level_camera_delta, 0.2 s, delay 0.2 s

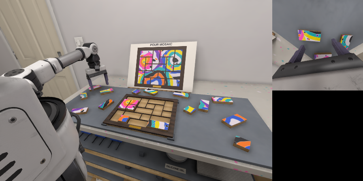R -260 324 712, 1 100 -1, -77 0 -64, 91. Base. Camera 389, -4 47 88, 100 9 0

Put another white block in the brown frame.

R439514564501521501500 B500500500
